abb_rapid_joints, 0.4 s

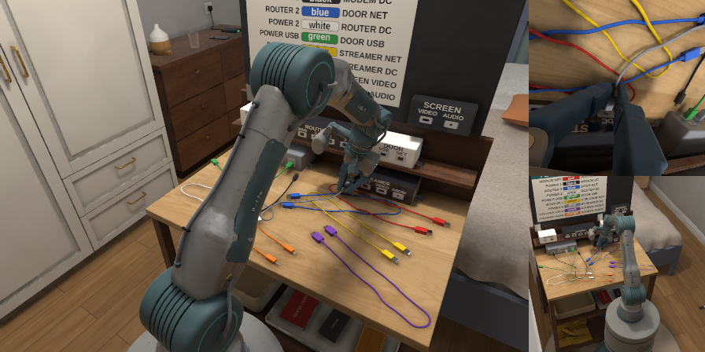R joints 16 36 90 19 53 -17, 633 -104 28, 11 24 -97, 16 96 25, 10. Torso joints 22. Base. Camera -217 -268 645, 74 37 -56, 42 -91 -5
MoveAbsJ [15.8,35.9,90.4,18.8,52.6,-17.3], vmax, fine, tool0;
g_MoveTo 10.0;
Set_torso [22.2];
Set_base [0.0,0.0,0.0];

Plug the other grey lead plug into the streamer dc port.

MoveAbsJ [15.6,37.3,88.0,18.5,53.7,-16.6], vmax, fine, tool0;
g_MoveTo 5.5;
